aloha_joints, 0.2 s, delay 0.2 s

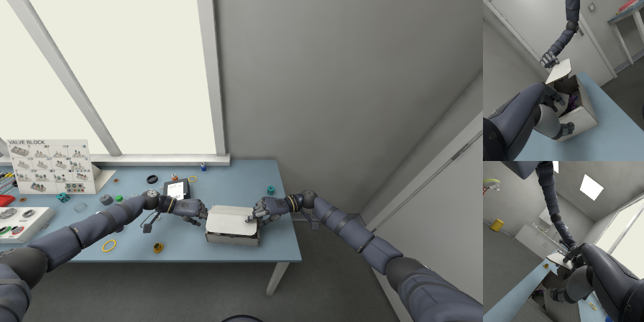R joints 25 38 -40 82 130 -71 -96, 439 -92 151, -8 72 -69, -9 68 72, 41, tips 15 8 125, 15 85 125, 7 43 70, -10 41 64, -21 40 58. L joints 52 42 -79 75 137 -57 -98, 489 110 100, -5 -44 -90, 10 89 -44, 25, tips 15 -19 125, 15 -74 125, 6 -44 74, -10 -40 66, -21 -39 60. Torso joints 800. Base. Camera 134 -9 721, 76 -8 -65, -10 -99 0
[0.915, 0.739, -1.371, 1.307, 2.394, -0.992, -1.712, 0.26, 0.015, -0.019, 0.125, 0.015, -0.074, 0.125, 0.006, -0.044, 0.074, -0.010, -0.040, 0.066, -0.021, -0.039, 0.060, 0.441, 0.664, -0.701, 1.435, 2.276, -1.248, -1.679, 0.43, 0.015, 0.008, 0.125, 0.015, 0.085, 0.125, 0.007, 0.043, 0.070, -0.010, 0.041, 0.064, -0.021, 0.040, 0.058, 0.800, 0.000, 0.000, 0.000]

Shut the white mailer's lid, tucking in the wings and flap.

[1.067, 0.757, -1.412, 1.310, 2.287, -1.055, -1.554, 0.27, 0.015, -0.018, 0.124, 0.015, -0.077, 0.125, 0.006, -0.044, 0.074, -0.010, -0.040, 0.066, -0.021, -0.039, 0.060, 0.444, 0.659, -0.704, 1.425, 2.275, -1.249, -1.677, 0.45, 0.015, 0.007, 0.125, 0.015, 0.087, 0.125, 0.006, 0.044, 0.077, -0.010, 0.040, 0.066, -0.021, 0.039, 0.060, 0.800, 0.000, 0.000, 0.000]
